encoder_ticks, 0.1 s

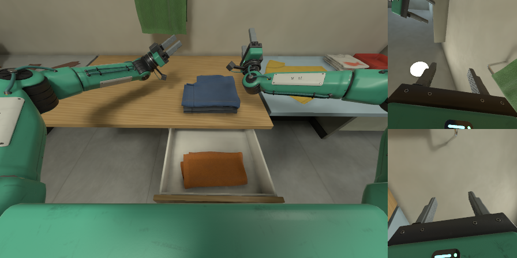R joints 101 43 -115 102 -32 -69 33, 776 -233 1043, 91 1 42, -42 0 91, 70. L joints 94 32 -109 70 63 53 -140, 790 79 1036, 33 -82 47, 93 37 0, 70. Torso joints 460. Base. Head 0 52. Camera 130 -2 1245, 62 0 -79, 0 -100 0
3202,2543,742,3206,1684,1264,2420,70,3113,2415,805,2848,2768,2652,450,70,460,0,0,2048,2049,2635

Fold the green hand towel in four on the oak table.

3202,2543,742,3206,1684,1265,2419,70,3113,2415,805,2848,2767,2652,451,70,460,37,42,2048,2049,2635
